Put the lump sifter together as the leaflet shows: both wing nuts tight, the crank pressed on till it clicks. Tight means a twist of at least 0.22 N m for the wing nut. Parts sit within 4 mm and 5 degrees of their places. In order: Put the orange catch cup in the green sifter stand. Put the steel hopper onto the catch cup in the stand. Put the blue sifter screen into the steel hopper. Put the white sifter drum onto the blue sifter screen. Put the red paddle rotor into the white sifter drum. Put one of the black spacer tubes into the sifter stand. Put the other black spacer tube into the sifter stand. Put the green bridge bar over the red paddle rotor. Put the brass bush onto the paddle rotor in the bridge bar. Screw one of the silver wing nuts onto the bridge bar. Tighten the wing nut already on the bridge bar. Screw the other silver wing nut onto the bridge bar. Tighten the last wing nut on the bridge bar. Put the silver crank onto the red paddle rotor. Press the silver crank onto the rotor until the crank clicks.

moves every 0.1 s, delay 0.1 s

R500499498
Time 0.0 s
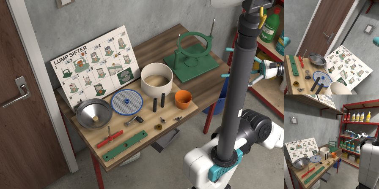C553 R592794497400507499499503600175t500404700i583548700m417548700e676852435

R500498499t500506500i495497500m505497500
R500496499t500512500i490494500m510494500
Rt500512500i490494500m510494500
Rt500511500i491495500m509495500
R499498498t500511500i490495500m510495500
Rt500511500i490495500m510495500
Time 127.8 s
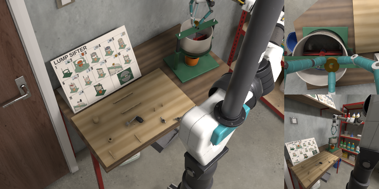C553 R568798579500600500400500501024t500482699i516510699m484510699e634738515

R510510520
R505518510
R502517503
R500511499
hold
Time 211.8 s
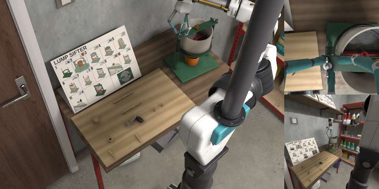C553 R550813575500600499600500498024t500481699i516510699m484508700e623743519

hold
hold
R498493498501477500500e498496502
R496488499501455500500m497499500e497492503
R495485498501436500500
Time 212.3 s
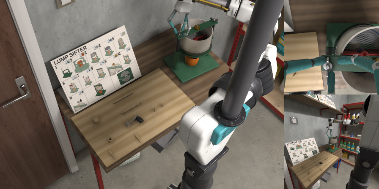C553 R549812575500600500599500516026t500481699i516510699m482508699e623742519

R494486497500430500500m499500500
R495490496500428500500m502501500
R496494495500428500500
R497497493500428500500m502501500
R499498492500427500500e502496500
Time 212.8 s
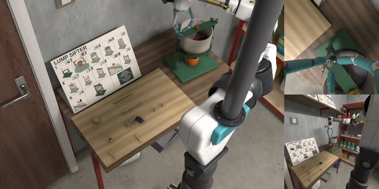C553 R547808575500600500550500587025t500481699i516510699m483509699e622741520

R500498492500427500500e503495500
R502498493500427500500e505495499
R503499494500428500500e505496499
R504499496500428500500
R504499497500427500500
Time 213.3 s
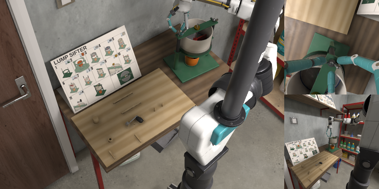C553 R548808572500600500444500583025t500481699i516510699m483509699e624739519

R504498498500427500500
R504498499500427500500
R504499500500428500500
R504499502500428500500e501497500
R503499503500427500500e499496501
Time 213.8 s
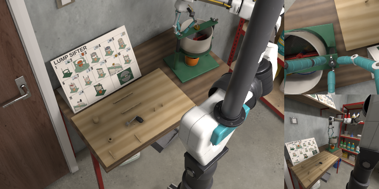C553 R549808573500600500400500506025t500481699i516510699m483509699e625738519

R501498504500427500500
R499498504500427500500
R498498504500427500500
R497500503501431500500
R497506502501450501500
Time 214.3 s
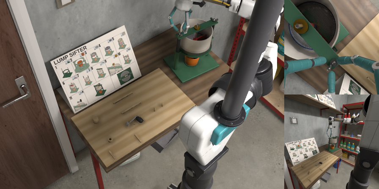C553 R550808575500600499443500418025t500481699i516510699m483509699e624737520

R498513500500476500500
R501513498500512500500e499504500
R503509497500542500500e503501499
R504503495501562500500
R504499494501570500500
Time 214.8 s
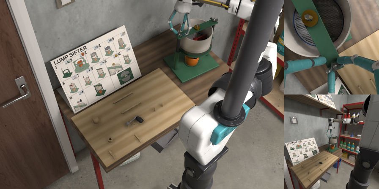C553 R550813575500600500440500420025t500481699i517509699m483510699e624738519

R503499493500572500500
R502499493500573500500m501499500
R501499493500574500500i499502501m502499500
R500499493500574500500i499503501e502501499
R499498493500574500500m502498500e502500499
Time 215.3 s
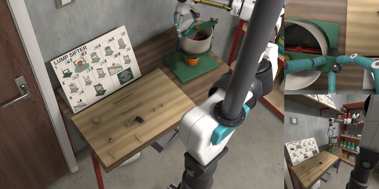C553 R551813573500600500400500510026t500481699i517508700m483511700e625739519

R498499493500573500500i499503500
R496499494500573500500i499503500m502497499
R496499494500573500500
R495499495500574500500
R495499496500574500500i499502500
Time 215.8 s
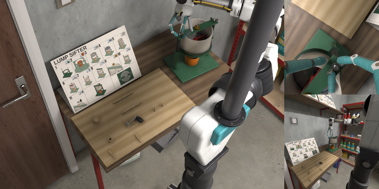C553 R549813571500600500456500590025t500481699i516510700m483510700e625741518

R494499498500574500500m502497499e495503501
R494499499500574500500e495503501
R494498500500574500500e495503501
R495498501500573500500e495504501
R496498501500573500500e495504501
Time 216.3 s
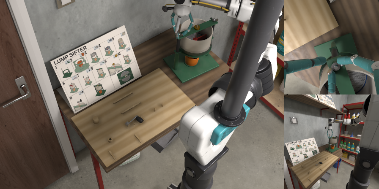C553 R547813572500600500555500584025t500481699i516510700m484510699e623742519

R496498502500573500500m501497499e494505501
R497498503500574500500i500502500e495503501
R498499503500570500500
R499498502501551500500i500502500
R500498500501529500500
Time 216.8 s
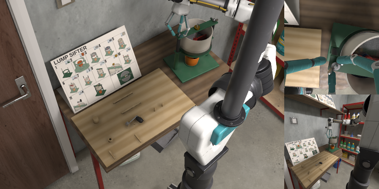C553 R546813573500600500600500502025t500481699i517508699m484510699e621743519

R500498499
Ri499505500m501495499
hold
Rm501495500
Ri499506501
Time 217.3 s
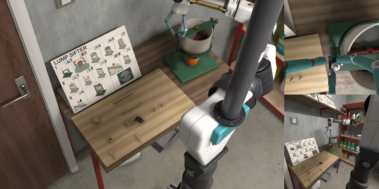C553 R546813574500600500600500493025t500481699i517507699m483511699e621743519

Ri499507501m501494500
R500496497500487500500
R501491495500465500500i498507500
R501487495500443500500i498507500m501495499
R503484495500431500500
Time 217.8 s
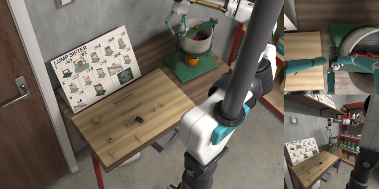C553 R546811573500600500597500522025t500481699i516512700m483506700e622743519

R503487497500426500500m501500499
R504492499500425500500i500498500m500503500e502493501
R502496500500424500500i501495500m499504501e501493501
R501498500500424500500
R500498499500424500500m499502500
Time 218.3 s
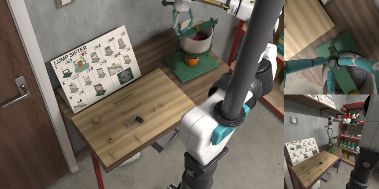C553 R547808573500600500540500592025t500481699i516511700m484508700e623741519

R499499499500425500500i500499500
R497498498500425500500
R497498497500424500500
R497502496500437500500
R498510497500459500500
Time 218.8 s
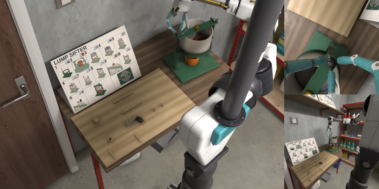C553 R547808573500600500433500574025t500481699i516510700m483510699e622740520

R499514498500493500500e499502500
R499512501500528500500
R500506503500554500500
R500501504501568500500
R501500503501573500500
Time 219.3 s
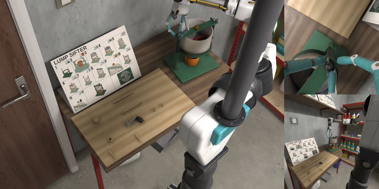C553 R546813574500600500459500591025t500480699i516510700m485512699e621741520

R502499503500574500500
R502499502500563500500t500502500m496496501e499502500
R501499501500542500500t500503500
R500499499501523500500
R499499499501511500500t500505500m491494502
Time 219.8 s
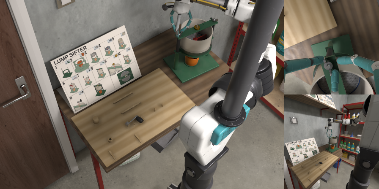C553 R547813575500600500534500594026t500478700i516510700m490514699e621742520

R499499499501506500500t500506499
R499499499500505500500t500507499m489493502
Rt500507498m488493501
Rt500508498m487492501
Rm486491501
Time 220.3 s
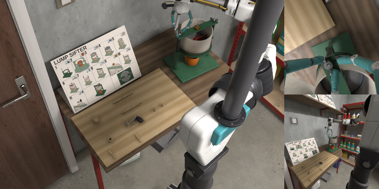C553 R548813575500600499540500592026t500478700i516510700m490514699e621742520

Rt500508498m485491501
Rt500509498m484490502
Rm484489502
Rt500510498m483488502
Rt500510497m483487501
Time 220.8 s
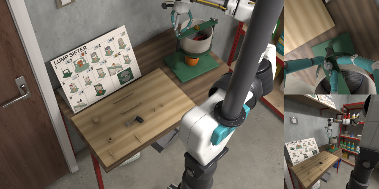C553 R547813575500600499539500592026t500479700i516510700m487513699e621742520

Rt500510497m483486501
R500499498501503500500m482486500
R500499498501507500500t500511497m482486500
R501499498500512500500m482485500
R501499498500516500500
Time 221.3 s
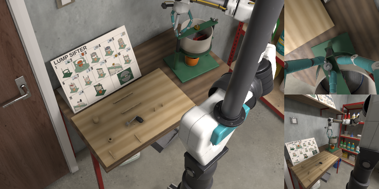C553 R547813575500600500542500591026t500480700i516510700m485512699e621742520

R501499499500517500500t500511497m482484501
R501499498500513500500
Rt500512497m481483501
Rm481482500
R500499498501503500500t500513496m480482500
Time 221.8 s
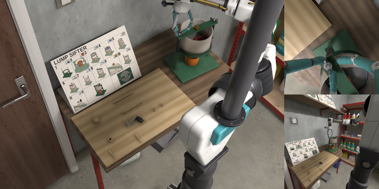C553 R548813576500600499556500583026t500479700i516510700m486512700e621742520

Rm480481500
hold
Rt500514496m479480500
hold
Rt500510496i504502500m474482499
Rt500509496m473482499
